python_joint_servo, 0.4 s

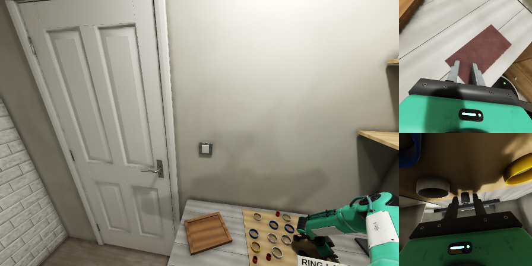R joints 59 73 -122 67 66 -62 -32, 268 -819 791, -45 -55 -70, 77 -64 0, 36. L joints 59 11 -119 93 24 -23 39, 382 -152 780, 8 -67 -74, -99 -11 0, 30. Torso joints 771. Base. Camera 139 -42 1602, 85 -38 -35, -41 -91 0
right.servo_j([1.036, 1.276, -2.138, 1.168, 1.145, -1.084, -0.555])
right.gripper.move(0.036)
left.servo_j([1.023, 0.193, -2.069, 1.628, 0.410, -0.409, 0.675])
left.gripper.move(0.030)
torso.move(0.771)
base.move(0.000, 0.000, 0.000)

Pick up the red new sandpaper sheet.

right.servo_j([1.034, 1.275, -2.138, 1.167, 1.147, -1.083, -0.557])
right.gripper.move(0.000)
